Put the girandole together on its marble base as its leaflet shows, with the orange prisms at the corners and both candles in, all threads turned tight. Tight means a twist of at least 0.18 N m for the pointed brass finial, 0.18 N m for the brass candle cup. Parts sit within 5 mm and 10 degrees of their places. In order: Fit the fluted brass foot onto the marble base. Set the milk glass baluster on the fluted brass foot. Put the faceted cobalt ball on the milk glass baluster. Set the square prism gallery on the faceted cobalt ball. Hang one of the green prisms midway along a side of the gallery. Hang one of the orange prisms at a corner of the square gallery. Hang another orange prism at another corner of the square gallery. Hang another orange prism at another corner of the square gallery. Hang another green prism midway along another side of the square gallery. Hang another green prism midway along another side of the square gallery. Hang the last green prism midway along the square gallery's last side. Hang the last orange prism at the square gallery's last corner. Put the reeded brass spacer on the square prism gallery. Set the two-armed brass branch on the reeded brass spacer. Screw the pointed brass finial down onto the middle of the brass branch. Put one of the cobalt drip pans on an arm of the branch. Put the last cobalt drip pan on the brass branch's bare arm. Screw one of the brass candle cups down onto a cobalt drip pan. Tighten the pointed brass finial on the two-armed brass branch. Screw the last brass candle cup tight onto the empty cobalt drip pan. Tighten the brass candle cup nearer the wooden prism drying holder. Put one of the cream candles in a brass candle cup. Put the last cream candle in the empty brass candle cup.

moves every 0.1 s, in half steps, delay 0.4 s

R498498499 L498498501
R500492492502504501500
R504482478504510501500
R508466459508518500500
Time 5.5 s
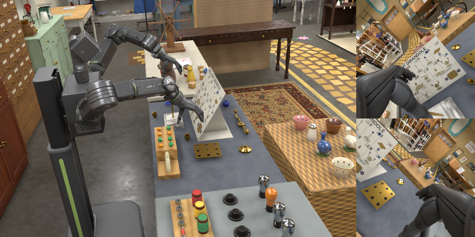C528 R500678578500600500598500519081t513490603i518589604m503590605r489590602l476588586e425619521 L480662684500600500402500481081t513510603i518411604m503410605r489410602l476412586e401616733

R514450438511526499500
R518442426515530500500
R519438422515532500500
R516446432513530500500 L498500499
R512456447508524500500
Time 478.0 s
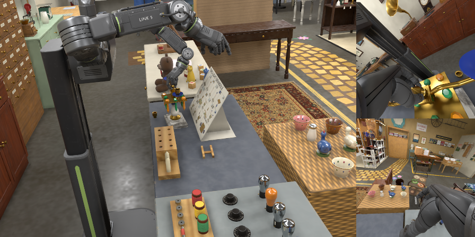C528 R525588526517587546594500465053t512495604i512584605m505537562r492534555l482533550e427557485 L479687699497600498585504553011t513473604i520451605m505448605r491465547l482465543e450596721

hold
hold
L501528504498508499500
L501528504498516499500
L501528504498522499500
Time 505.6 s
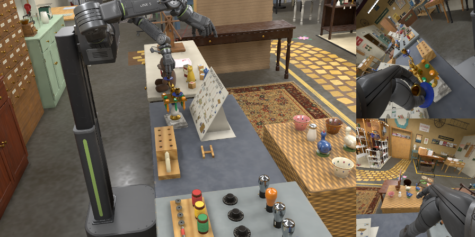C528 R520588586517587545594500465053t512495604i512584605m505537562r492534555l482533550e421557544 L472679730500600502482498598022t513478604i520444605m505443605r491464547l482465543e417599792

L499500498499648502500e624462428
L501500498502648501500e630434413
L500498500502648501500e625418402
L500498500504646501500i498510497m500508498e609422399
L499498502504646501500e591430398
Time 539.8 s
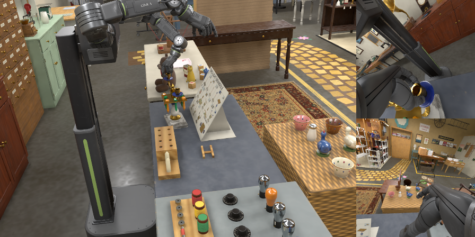C528 R520588587517588545594500465053t512495604i512584605m505537562r492534555l482533550e421558544 L473680729501600499588499548021t514478604i519444605m505445605r492465547l482465543e444597780

L496498501504654499500t499470487i499514495e553450413
L498498501502640499500e540448420
L498498501502620501500
L498498501502582501500t500472488e521468452
hold
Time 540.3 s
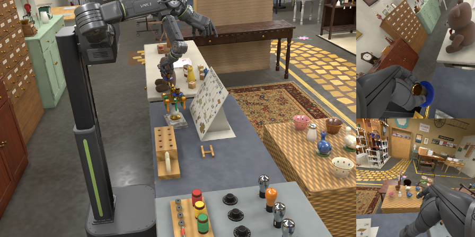C528 R520588586517587545594500465053t512495604i512584605m505537562r492534555l482533550e421558544 L472680729501600499585499447021t515478604i519443605m506445605r491464547l482465542e463585762

hold
hold
hold
hold
L496498501500498500500t501485496i498508498m499507498
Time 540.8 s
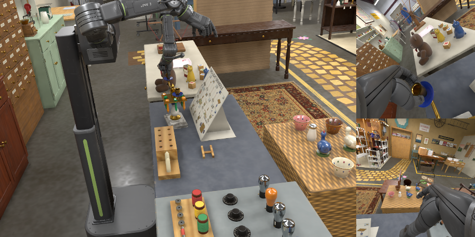C528 R520588586517587545594500465053t512495604i512584605m505537562r492534555l482533550e421558544 L472680729500600499537500407021t512477604i521443605m506444605r491464547l482465542e468578750

L496498501500492500500t501500500i500501500m500501500
L496498501500486500500t500501500i500499500m500499500
L496498501500472500500t500501500i500498500m500498500
L498500501501434498500t500501500i500498500m500498500
L499500502500394500500t500502500i500498500m500498500e482522540
L500500500500364500500t500506500i500495500m500496500r500501503l500501503
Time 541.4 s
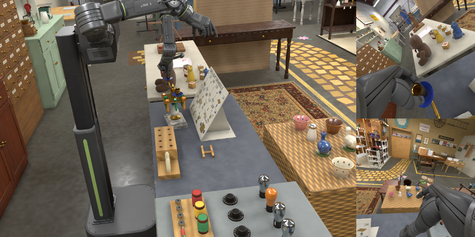C528 R520588586517587545594500465053t512495604i512584605m505537562r492534555l482533550e421558544 L472680729500600500536500407023t512478604i521442605m506443605r491464547l482465542e469577750

L499500502498350499500i499497500e467532563
L499500502498344499500t500503500r500502506l501502505
L501498502498342499500r500500503l500501502
L499500502498340501500r500500503e422544600
L499498502498340501500t501500500r500500502l500500501e397560609
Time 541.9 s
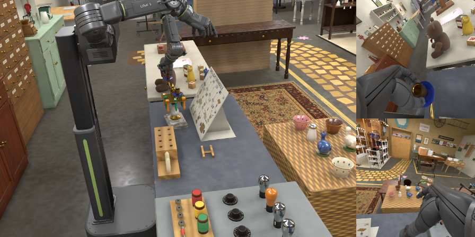C528 R520588586517587546594500465053t512495604i512584605m505537562r492534555l482533550e421558544 L472679729500600500569500427028t512481604i521439605m506440605r491464547l482465542e466581755

L499498504499340502500e383562607
L500498506499340502500r500500502
L500498508500340500500l501500501e371530585
L500498506498340499500r500500501l501500501
L499498504498344499500r500501501l501500501e376510559
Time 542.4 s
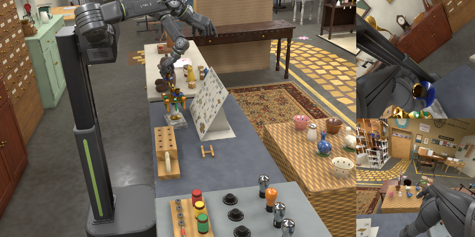C528 R520588586517587546594500465053t512495604i512584605m505537562r492534555l482533550e421558544 L472680729501600500594499535035t512485604i520437605m506437605r491465553l481467547e454588772

L497498503499348498500l500500502
L498496501497362497500e407504531
L497494497495378496500l500500501e420512522
L496492493495390496500e429530514
L498494493495396496500e441538508
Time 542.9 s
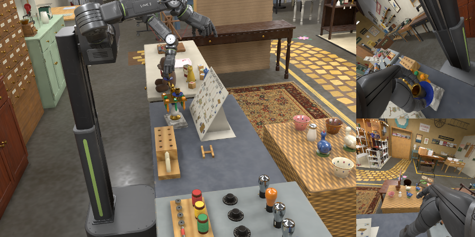C528 R520588587517587545594500465053t512495604i512584605m505537562r492534555l482533550e421558544 L473680730499600502512498599035t513485604i520437605m506437605r491466555l482467549e430594789

L499494496497398495500
L502494499498418493500
L504492499498448493500
hold
hold
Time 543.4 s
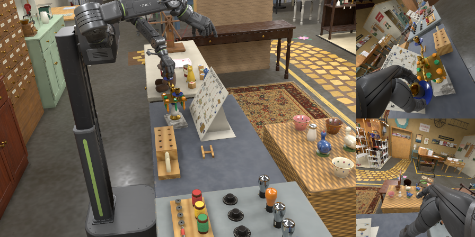C528 R520588587517587545594500465053t512495604i512584605m505537562r492534555l482533550e421558544 L472680730497600501433497574035t513485604i520437605m506437605r491466556l482467550e414598793

hold
hold
Lt500499500i500501500m500502500
L498500501t500494500i500507500m500507500
Lt500489500i500511500m500506500
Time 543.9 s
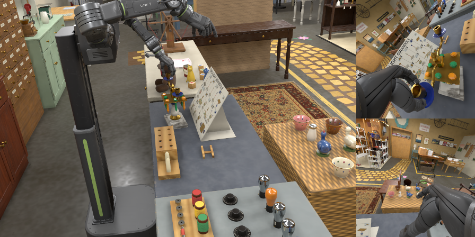C528 R520588586517587545594500465053t512495604i512584605m505537562r492534555l482533550e421558544 L473679730499600500411500546035t513485604i520437605m506437605r491466556l482467550e411601793

L498500501i500505500m500506500
Lt499500500m500502500
Lt501489497i499506498m499507497r500500499l500500499
Lt502477492i498513496m499512495r500500497l501500498
Lt503470488i498516495m499515493
Lt503472488l501500498
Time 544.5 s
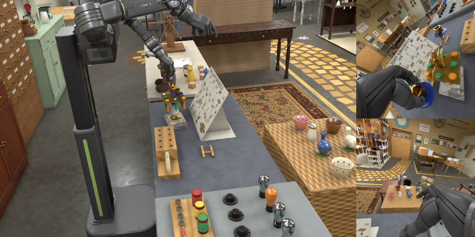C528 R520588586517587545594500465053t512495604i512584605m505537562r492534555l482533550e421558544 L473679730500600500411500546025t513480605i520442606m506442606r491466556l482467550e411601793

Lt503471488i498516495m499516494r500500498l501500498
Lr500500498
L498498499500516500500r500500498l500500498
L498500501500538500500
L498500501500562500500t503473489i497515495m501514494r500500498l500500498
L498500501500580500500t502474490r500500498e525476499
L498500501501590498500t502475490i497514495m501513494r500499498l500499498
L499498502499600498500r500499498
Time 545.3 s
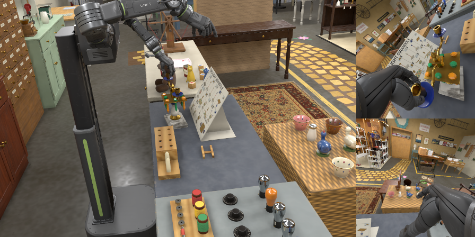C528 R520588586517587545594500465053t512495604i512584605m505537562r492534555l482533550e421558544 L472680730500600500412500547021t513478604i521444605m504445605r492467551l483467546e411601793

L500498500498606499500t503476491
L501498498498616499500t503475491i497515495m499515494r500499499l500499499
L499498498496626501500t502474490i497517495
L499498498496634501500e589514466
L497498497496638501500
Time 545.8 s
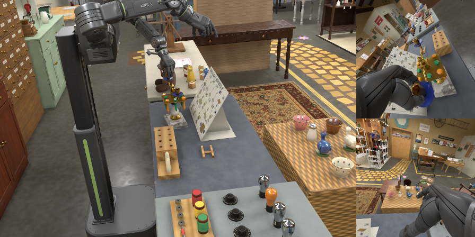C528 R520588586517587545594500465053t512495604i512584605m505537562r492534555l482533550e421558544 L472680730499600501447499585021t513477604i521444605m506444605r492466549l482466544e415597793

L497498497498640501500t501473489r500499499e605506448
L497498497499640502500
L497498497500632500500t501474490i498515495m500513495e605484435
L497498497502618501500e599466433
L496498499502590501500e582460441
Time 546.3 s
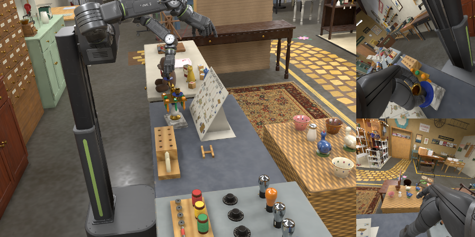C528 R520588587517587545594500465053t512495604i512584605m505537562r492534555l482533550e421558544 L473680730501600500528500596021t514478604i520444605m504444605r492465548l482465543e429600788

L498498499502556501500t500474490i497514495m500511495
Lt499475491
hold
hold
hold
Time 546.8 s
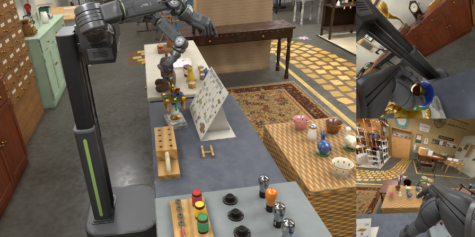C528 R520588587517587545594500465053t512495604i512584605m505537562r492534555l482533550e421558544 L472680730501600499591500542021t514478604i521444605m504445605r492464547l482465543e448596778

Lt498474490
L498498499502518501500
L496498499500550500500e532482470
L497498497500572500500e547468454
L497498497500580500500e551460446
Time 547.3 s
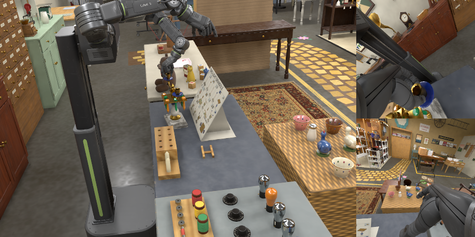C528 R520588587517587545594500465053t512495604i512584605m505537562r492534555l482533550e421558544 L472680730500600499595500531021t515478604i519444605m504445605r492464547l482465543e451594775

L499498498502566501500
L496498499502542501500
Lt497473490m501512495
L496498499
L498498499500504500500
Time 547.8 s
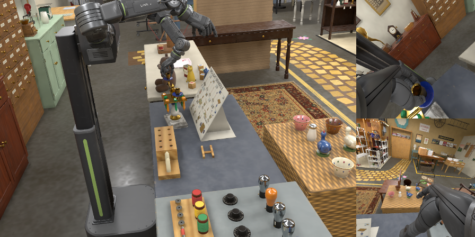C528 R520588587517588545594500465053t512495604i512584605m505537562r492534555l482533550e421558544 L472680730500600499600500507021t514478604i519444605m504445605r492464547l482465543e457591770

hold
Lt495473489i499515495m500512495
L496498499500514500500
L496498499500536500500e514492481
L496498499500544500500t495474490m499512495e521484471
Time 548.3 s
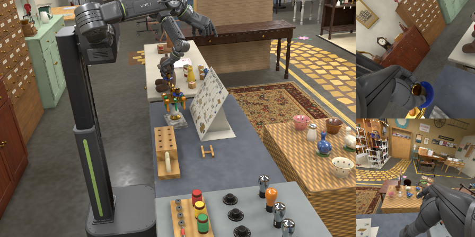C528 R520588587517587545594500465053t512495604i512584605m505537562r492534555l482533550e421558544 L472680730500600500599500484021t515478604i519444605m506445605r492464547l482465543e459589766

L496498499500534500500
hold
hold
Lt499476491m499511496
hold
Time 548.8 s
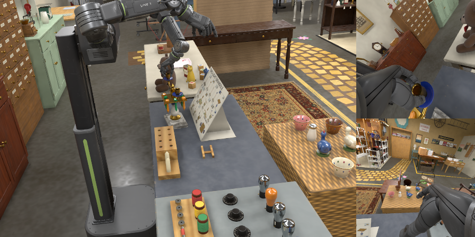C528 R520588587517587545594500465053t512495604i512584605m505537562r492534555l482533550e421558544 L472680730500600500596500471021t514478604i521444605m506445605r492464547l482465543e461588764

hold
L498498501501510498500
L498498501501518498500
L498498501500524500500
L498498501500524500500i498514496
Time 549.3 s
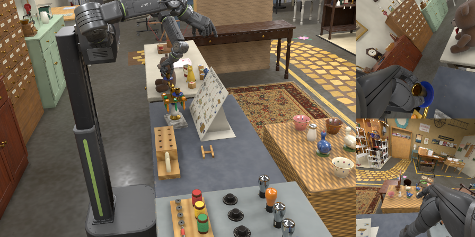C528 R520588586517587545594500465053t512495604i512584605m505537562r492534555l482533550e421558544 L472680729500600500593500464021t511478604i521444605m505445605r492464547l482465543e462587763

L498498501500518500500
Lt501476491m501509496
L499498504t501477492i497515495m501508496
Lt505479493m500507497
hold
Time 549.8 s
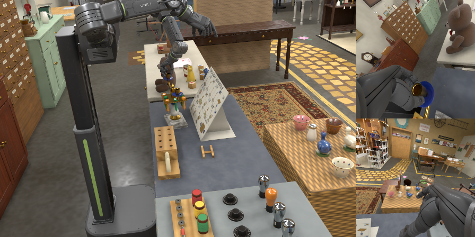C528 R520588586517587545594500465053t512495604i512584605m505537562r492534555l482533550e421558544 L472680729500600500590500456021t512478604i520444605m505446605r492464547l482465543e463587762

Lt506480493i498514495m500507497
Lt505485496i499511497m500505498
Lt501495499i500504499m500502499
Lt499500500i500499500m500499500
Lt500501500m500499500
Lt500501500i499498500m500498500
Lt500502500i500498500m500498500
Lt501505500i500495500m500493500r500501501l500500501
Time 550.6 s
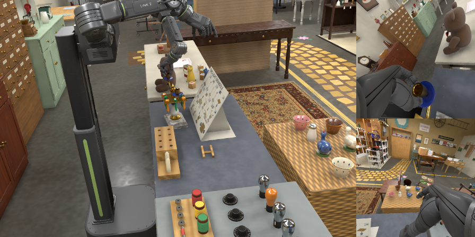C528 R520588586517587545594500465053t512495604i512584605m505537562r492534555l482533550e421558544 L472680729500600500587500450021t508478604i520443606m505446605r492464547l482465543e463587761

Lt504506500m500492499r500502503l501502502
Lt504504501r500501505l500501504
Lt504502501m500498500r500501504l500501503
hold
Lr500500502l500500503
Lr500500502
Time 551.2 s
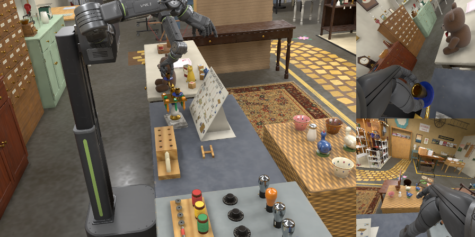C528 R520588586517587545594500465053t512495604i512584605m505537562r492534555l482533550e421558544 L472679729500600500587500450032t508483604i520438606m505439605r492465548l482466544e463586761

hold
Lr500500502
Ll501500501
hold
L498500501500494500500r500500501
L497500503500460500500e489506516
L497500503500422500500
L497498503498392499500e464512550
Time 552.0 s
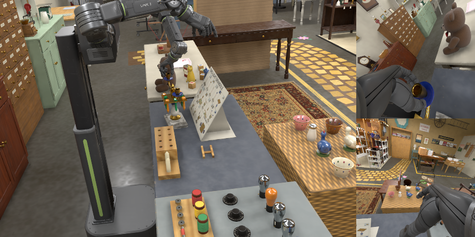C528 R520588586517587545594500465053t512495604i512584605m505537562r492534555l482533550e421558544 L472679729500600500587500450036t512485605i520437606m505437605r492466555l482467549e463586761

L498498506498378499500
L498498506498384499500
L496500505500400500500e456506550
L497500503500432500500
hold
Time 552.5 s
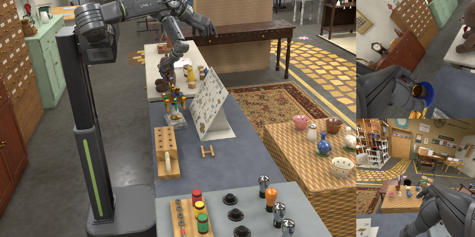C528 R520588586517587545594500465053t512495604i512584605m505537562r492534555l482533550e421558544 L472680729500600500596500473036t512485605i520437606m505437605r492466555l482467550e460588765

hold
hold
L498498499
hold
Lt501496500i500504500m500503500
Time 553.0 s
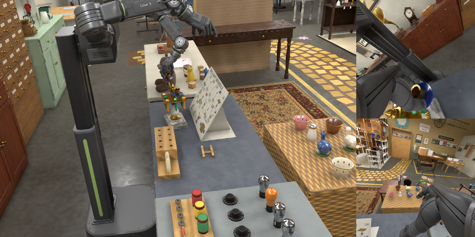C528 R520588587517587545594500465053t512495604i512584605m505537562r492534555l482533550e421558544 L472680730500600500592500539036t512485605i520437606m505437605r492466555l482467550e452589774

Lt501494500i500506500m500508500
Li500506500m500510500
Lt500494500i500506500m500505500
Lt500498499i500502499m500500499
Lt501486496i500506498m499505497r500500499l500500499
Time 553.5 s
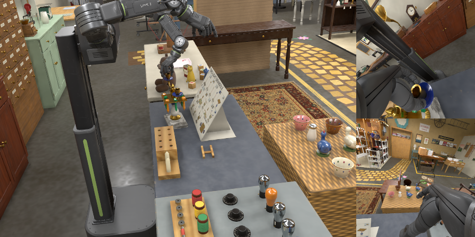C528 R520588586517587545594500465053t512495604i512584605m505537562r492534555l482533550e421558544 L472679730500600500591500542032t512483605i520439606m505438605r492466555l482467550e452589774

Lt502475491i499511496m499511495r500500497l500500498
Lt502476492
Lt501479493l500500498
Lr500500498l500500498
L496498499500502500500r500500498
L496498499500514500500r500500498l501500498
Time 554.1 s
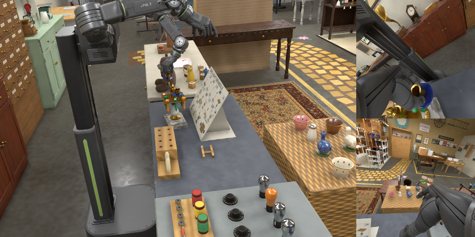C528 R520588587517587545594500465053t512495604i512584605m505537562r492534555l482533550e421558544 L472680730500600500591500542022t513478604i520445605m505443605r492466554l482467548e452589774

L498498499500526500500
L498498499500536500500t502476492i498511497m500512496r500500498l500499498
L498498501500540500500t501473490i498512496m500513495r500500498l500500498
L498498501500530500500t500470488i498514495m500514494l500500498
Lt499471488r499499498l500499499
hold
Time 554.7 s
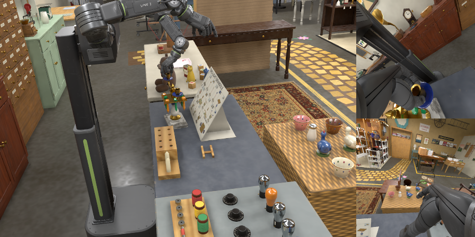C528 R520588587517587545594500465053t512495604i512584605m505537562r492534555l482533550e421558544 L472680730500600500594500535021t514479604i520445605m505444605r492466550l483467545e453589774

Lt497472489i498513496m500513495
hold
Lt496473489r500499499l500500499
L498498501500502500500t495474490i498512496m501512495
L498498501500508500500
